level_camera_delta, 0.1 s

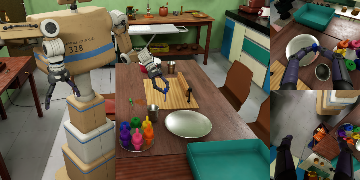R -322 521 883, 0 100 0, 74 0 68, 126, tips 0 -74 146, 0 74 147. L 156 647 1180, 46 63 -63, -82 1 -58, 9, tips 0 13 145, 0 -13 146. Base. Camera 882, -1 48 88, 100 2 0

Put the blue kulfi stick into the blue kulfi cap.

R500500500 L450498459499519501491t500491496i500515494
